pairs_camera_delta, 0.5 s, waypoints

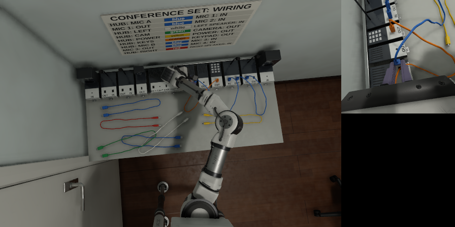R 123 -174 1273, 57 2 82, 10 99 -9, 15. Base. Camera 1319, 0 -13 -99

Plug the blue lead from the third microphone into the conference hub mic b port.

position x=-11 y=+1 z=+4 rotation rx=+0.3 ry=-0.3 rz=+0.0 grip=-15 | base forward=+0 left=+0 turn_left=+0.0
